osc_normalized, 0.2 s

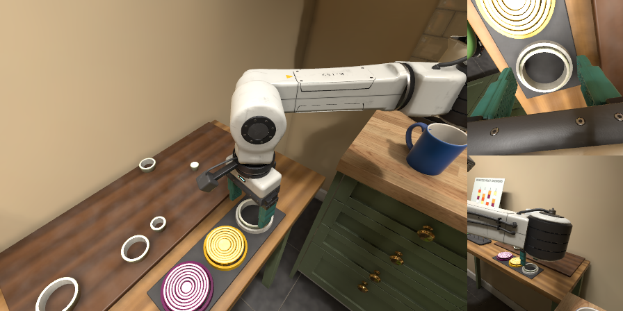R 700 -54 54, 0 0 -100, 100 4 0, 76. Base. Camera 506 143 462, 57 -45 -69, -63 -78 0

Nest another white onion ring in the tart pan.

[0.057, 0.262, 0.058, 0.000, 0.000, 0.000, -0.50, 0.000, 0.000, 0.000]
